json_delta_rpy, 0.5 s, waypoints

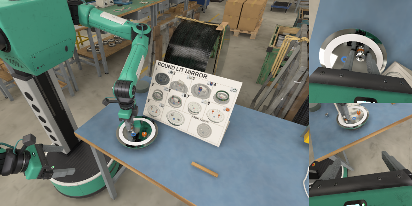R 491 -347 132, 33 68 -65, 90 -43 1, 110. L 565 -46 55, 0 1 -100, -25 97 1, 32. Base. Camera 949 -536 686, -35 69 -63, 90 44 -2

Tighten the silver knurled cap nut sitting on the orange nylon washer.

{"right": {"position": {"x": -0.4, "y": 0.8, "z": 0.5}}, "left": {"position": {"x": -0.2, "y": 0.0, "z": -0.3}, "rotation": {"roll": -0.3, "pitch": -0.7, "yaw": 64.9}}}
